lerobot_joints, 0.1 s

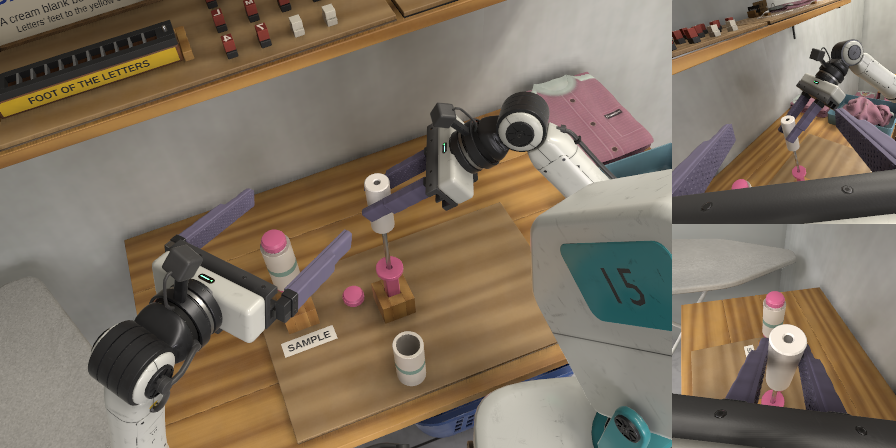R joints 78 -18 -36 66 65 -82 161, 491 262 309, 8 80 -59, 99 -10 1, 36. L joints 18 76 63 120 -65 92 9, 325 348 478, 82 -49 -29, -53 -85 -4, 128. Torso joints 311. Camera -182 209 1095, 62 11 -77, 0 -99 -14
{"right_j1.pos": 77.8, "right_j2.pos": -17.8, "right_j3.pos": -35.7, "right_j4.pos": 65.8, "right_j5.pos": 64.7, "right_j6.pos": -82.1, "right_j7.pos": 161.3, "right_grip.pos": 28, "left_j1.pos": 17.6, "left_j2.pos": 76.1, "left_j3.pos": 62.7, "left_j4.pos": 119.9, "left_j5.pos": -64.7, "left_j6.pos": 91.9, "left_j7.pos": 8.6, "left_grip.pos": 100, "t1.pos": 311.2}

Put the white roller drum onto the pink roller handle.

{"right_j1.pos": 76.0, "right_j2.pos": -17.4, "right_j3.pos": -36.3, "right_j4.pos": 66.9, "right_j5.pos": 64.1, "right_j6.pos": -81.6, "right_j7.pos": 161.1, "right_grip.pos": 24, "left_j1.pos": 17.6, "left_j2.pos": 76.1, "left_j3.pos": 62.7, "left_j4.pos": 119.9, "left_j5.pos": -64.7, "left_j6.pos": 91.9, "left_j7.pos": 8.6, "left_grip.pos": 100, "t1.pos": 311.2}
